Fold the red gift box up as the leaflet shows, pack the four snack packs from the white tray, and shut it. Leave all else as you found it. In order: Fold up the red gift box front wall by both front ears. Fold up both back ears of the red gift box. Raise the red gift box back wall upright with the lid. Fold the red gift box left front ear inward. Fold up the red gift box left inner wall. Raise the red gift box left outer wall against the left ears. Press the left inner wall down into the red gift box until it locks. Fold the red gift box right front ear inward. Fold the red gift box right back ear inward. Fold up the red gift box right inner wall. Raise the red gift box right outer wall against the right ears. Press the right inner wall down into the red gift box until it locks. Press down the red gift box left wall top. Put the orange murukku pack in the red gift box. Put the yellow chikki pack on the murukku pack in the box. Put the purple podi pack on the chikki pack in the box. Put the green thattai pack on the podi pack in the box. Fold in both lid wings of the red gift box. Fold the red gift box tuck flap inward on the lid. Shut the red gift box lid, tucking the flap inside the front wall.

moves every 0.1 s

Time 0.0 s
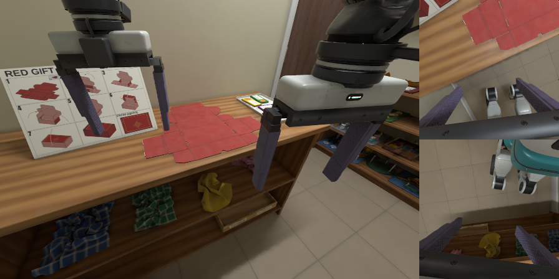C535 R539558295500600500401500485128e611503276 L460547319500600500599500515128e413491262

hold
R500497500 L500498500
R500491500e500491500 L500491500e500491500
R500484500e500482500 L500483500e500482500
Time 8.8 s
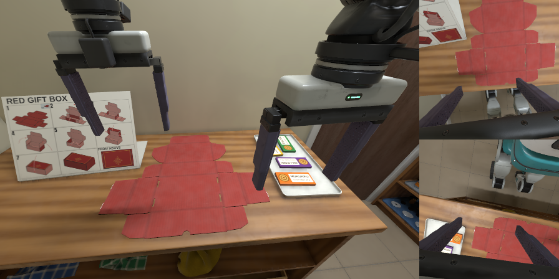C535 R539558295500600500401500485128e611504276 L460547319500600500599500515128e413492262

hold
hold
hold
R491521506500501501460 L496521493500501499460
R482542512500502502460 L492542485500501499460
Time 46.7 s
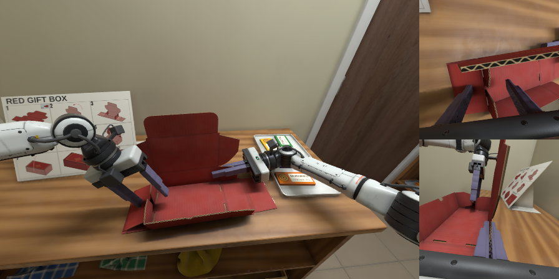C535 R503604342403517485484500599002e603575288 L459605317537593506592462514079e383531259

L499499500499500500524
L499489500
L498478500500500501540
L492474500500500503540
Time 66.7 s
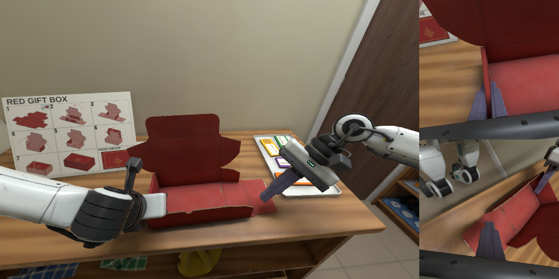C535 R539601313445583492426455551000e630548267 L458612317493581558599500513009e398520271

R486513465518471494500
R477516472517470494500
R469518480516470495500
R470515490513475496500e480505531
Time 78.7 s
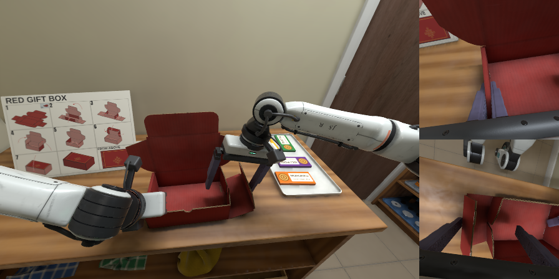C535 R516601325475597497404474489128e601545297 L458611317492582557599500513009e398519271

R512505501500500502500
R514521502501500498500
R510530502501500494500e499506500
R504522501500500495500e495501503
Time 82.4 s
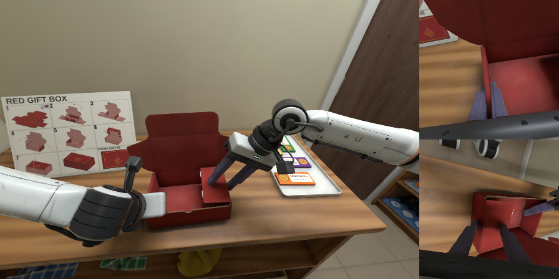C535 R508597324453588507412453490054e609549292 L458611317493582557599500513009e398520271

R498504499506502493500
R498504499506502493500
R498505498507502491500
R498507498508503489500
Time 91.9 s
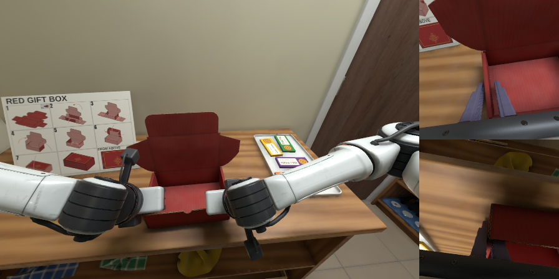C535 R512612323493581558401500488009e589546303 L458606317493582557599500512026e397515267

L504452495499500500497
L520467496495501497500e508479493
L539485498490501495500e523487510
L546494509488501494500e530496520
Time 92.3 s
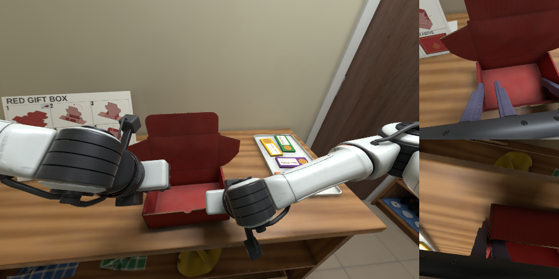C535 R512612323493581558401500488009e589546303 L468588315497586551599497512023e401505265

L544497520487502494497
L542499528488502493500
L542501531488501493497
L543503527488501494500
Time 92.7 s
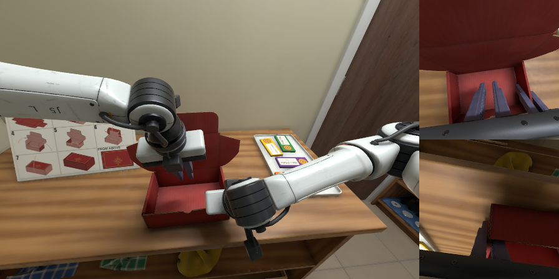C535 R512612323493581558401500488009e589546303 L487587325506594533599490511017e414510276

L546505521488502494497
L550507516489502494500
L550509512489501494497
L532512507493500496500
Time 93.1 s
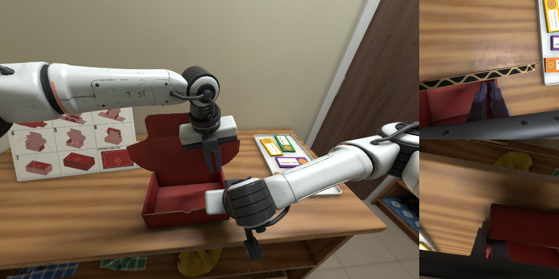C535 R512612323493582558401500488009e589546303 L508590333515598514598483512011e433519285

L510514503498500499497
R500502500 L499512501
R500501500 L499511501501500500497
L500510501
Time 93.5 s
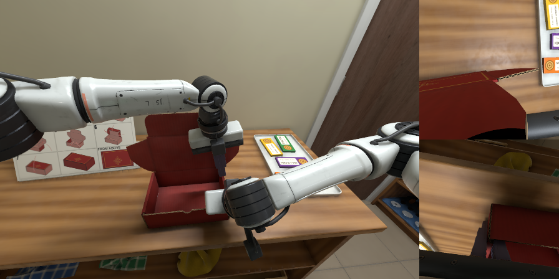C535 R512612323493582557401500488009e589546303 L511595333516598512598483512000e436523287

R500501500 L500511501
L499514501500500500500
L499518500
L499519500
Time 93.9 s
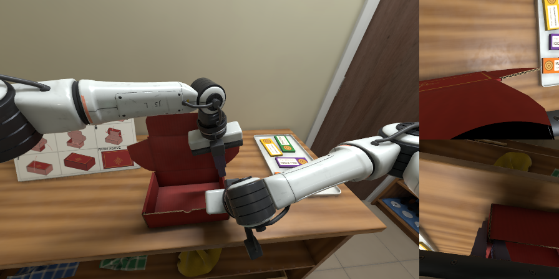C535 R512612323493582557401500488009e589546303 L511595334517598513598481512000e435523287

hold
hold
hold
R500500500500500500521 L500511500e503500500
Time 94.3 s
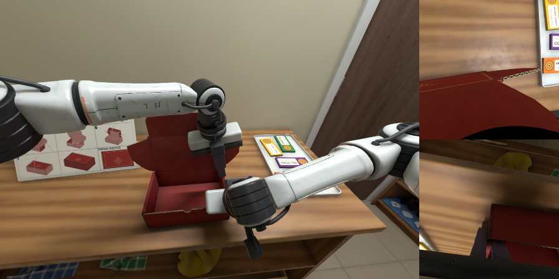C535 R512612323493582557401500488009e590546303 L511596334517598513598481512000e435523287

L500504500
L500491500
R500496499 L496479499501500501530
R500476496 L478478492506500502500
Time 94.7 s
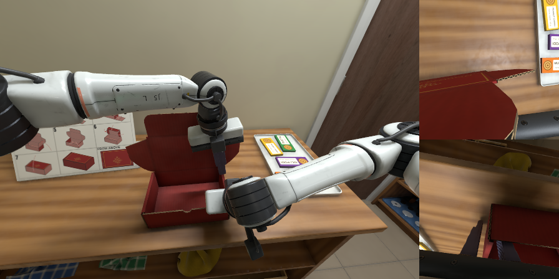C535 R512612322493582557401499488030e589545302 L511592333516598512598483512000e435520285

R499455493500501499500 L458486485511499504500
R499446492 L449491482513499506500
R499449492 L448493482512499506500e457477476
R501469495 L448497485512499506500
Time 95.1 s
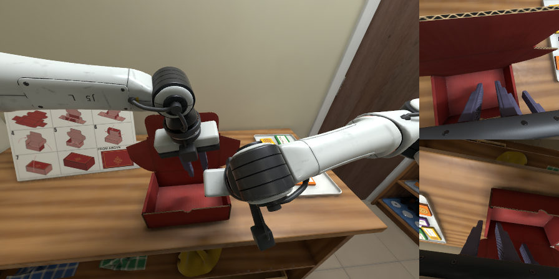C535 R512590319493582557401500489030e588534302 L490586326508595530599488510030e416510277

R500490499 L447501487512499506500
R500500501 L446506488511498507500
L446508490512498507500
L446508490512498507500e466502473
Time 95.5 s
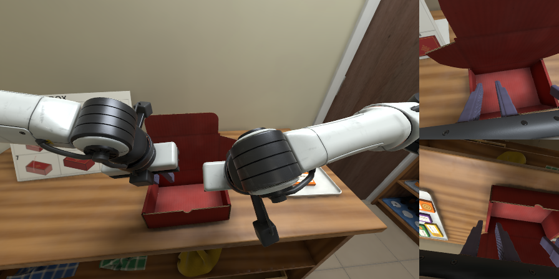C535 R512588319493582557401500489030e588532302 L470588321500589546599494510030e398508265

L450509491511499506500e470506474
L470512494506499504500
L490515498
L499515500
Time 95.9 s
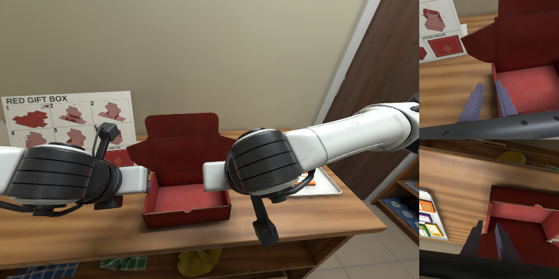C535 R512588319494582557401500489030e588532302 L453593317494582557599499511030e390511258

L501512500500500501500
L500511499
L499513499
L499514499
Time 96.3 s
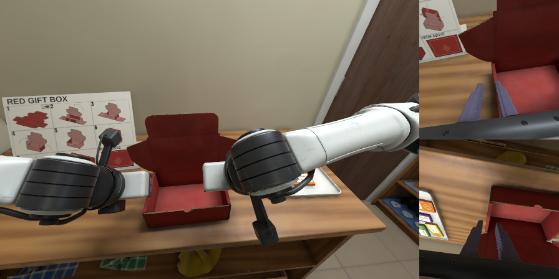C535 R512588319494582557401500489030e588532303 L453595318494580559599499511030e390513260

hold
hold
hold
hold
R499501503
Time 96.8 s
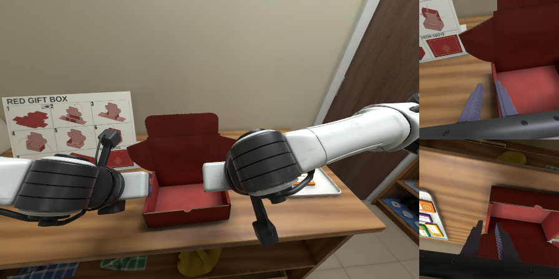C535 R512588319494582557401500489030e588532303 L453594318494580560599499511030e389513260

hold
R500501502
hold
hold
R514491485495500500540 L499503499
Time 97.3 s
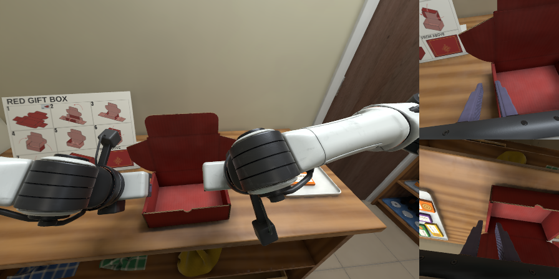C535 R512588319494582557401500489030e588532303 L453594318494580560599499511030e389513260

R529482469490500499500 L498491499
R536478463488499499500 L499478499
R538479463488499498500 L498470496499500500540
R541484470488500498500 L493474476494500499500e490485475
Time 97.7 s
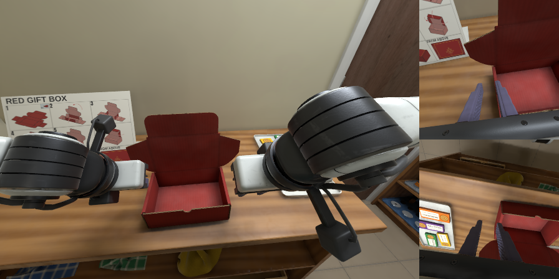C535 R527579304494590544401500488045e602528295 L452586317494582557599499511030e388509255

R545489479488500498500 L488479454489499499500
R551494487488499498500 L485482445487499499500
R555498493488499498500 L481485446486499499500
R556499496488500498500 L471489453485499499500
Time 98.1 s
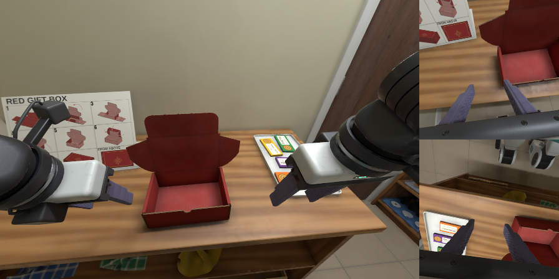C535 R548576298496596528401499487070e623532277 L446578295496591542599499512070e380507239

R557499497488500498500 L461493461485499499500
R556500497488499497500 L452496468486499498500
R557500497488499497500 L447498473486499499500
R557499497489500498500 L444500475486499499500
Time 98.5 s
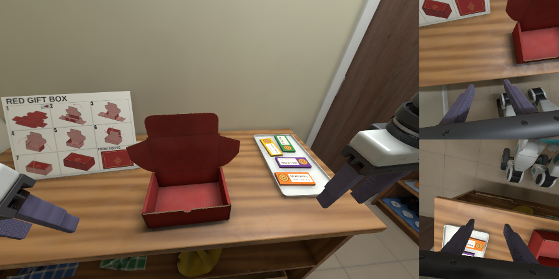C535 R570576297498599512401499485070e635538257 L429575282498597525599498513070e368523220

R553499497489500498500 L443500476486499499500
R533500498 L443500475486499500500
R512501500 L447500477487499500500
L466500485491499501500
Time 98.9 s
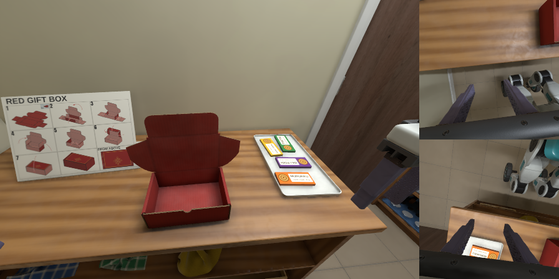C535 R587575296499600500401499485070e637540249 L405575271501600506599498514070e366537208

hold
L498500499
hold
hold
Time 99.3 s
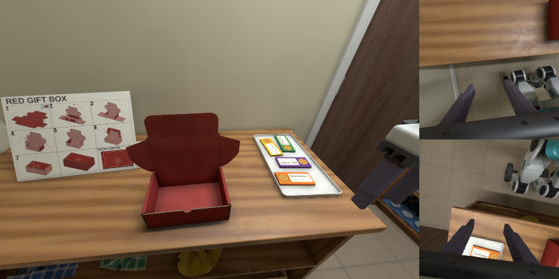C535 R587575297500600500401500485070e637540250 L400575268500600500599500515070e366537208

R500500500499500500500
hold
R500500500500500500500 B501500502
B503500503
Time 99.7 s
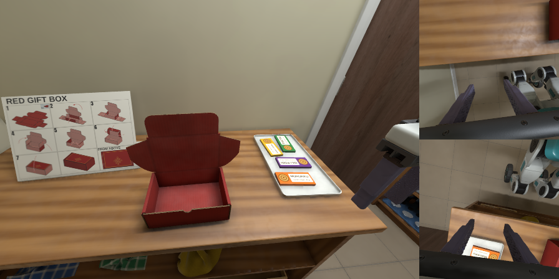C535 R587575296500600500401500485070e637540250 L400575268500600500599500515070e366537208

B504500505
B505500506
B506500508
B507500509
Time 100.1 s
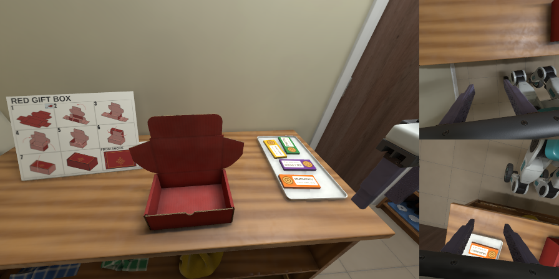C535 R587575297500600500401500485070e637540250 L400575268500600500599500515070e366537208

B508500510
B509500511
B509500512
B510500512
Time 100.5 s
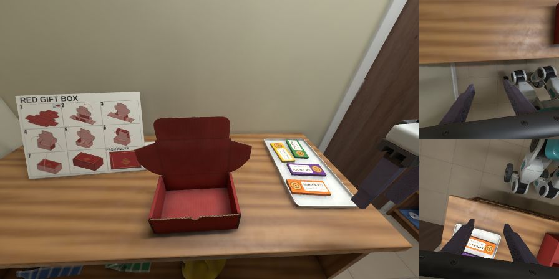C535 R587575296500600500401500485070e637540250 L400575268500600500599500515070e366537208

B510500513
B510500513
B510500513
B510501513
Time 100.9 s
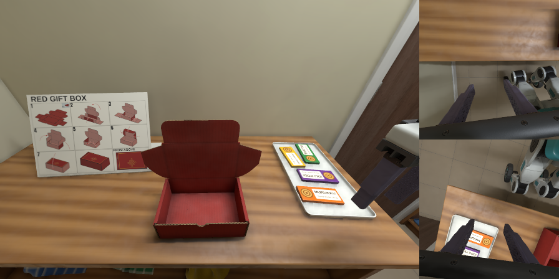C535 R587575297500600500401500485070e637540250 L400575268500600500599500515070e366537208

B510501513
B510500512
B509500511
B508500510
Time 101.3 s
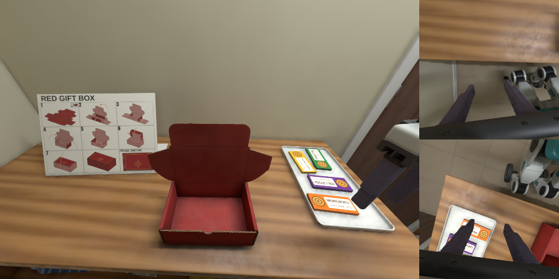C535 R587575296500600500401500485070e637540250 L400575268500600500599500515070e366537208

B507500508
B506500507
B504500506
B503500505
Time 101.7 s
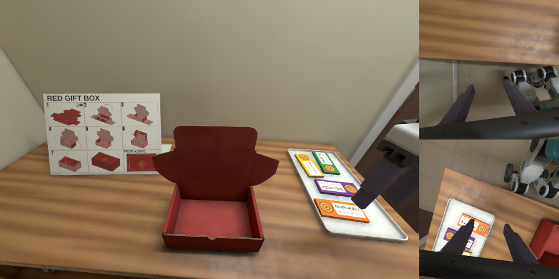C535 R587575296500600500401500485070e637540250 L400575268500600500599500515070e366537208

L500500500 B502500503
hold
hold
hold
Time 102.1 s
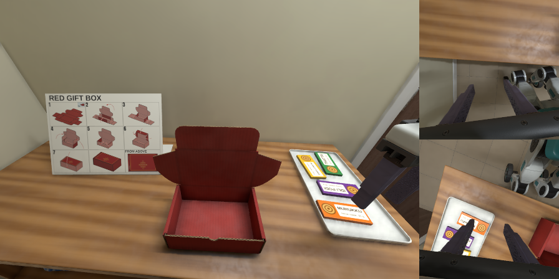C535 R587575297500600500401500485070e637540250 L400575268500600500599500515070e366537208

hold
hold
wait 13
R504503504500515500497
R508506509500530500500
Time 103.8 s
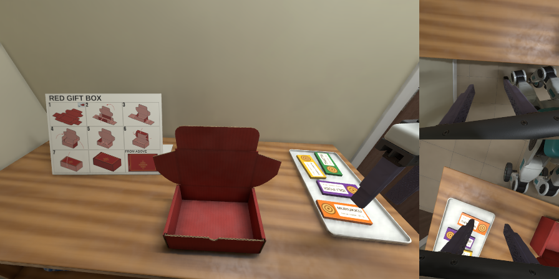C535 R588576297500600500400500495070e637540250 L400575268500600500599500515070e366537208

R509507511500534500500
R509507510500534500500
R509507510500535500500
R509507511500535500500
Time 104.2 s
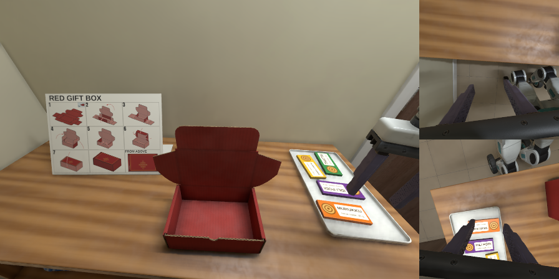C535 R592579302499600500411500546067e637541249 L400575268500600500599500515070e366537208

R509507510500534500500
R509507510500534499500
R509507510500534499500
R508507511501534500500
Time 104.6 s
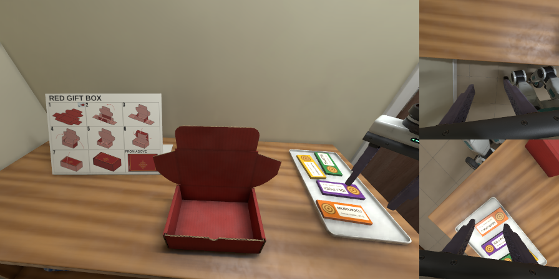C535 R596582306500600499447501585067e637541250 L400575268500600500599500515070e366537208

R508507511501535500500
R509507510500535500500
R509507510500534500500
R508506510500532499500
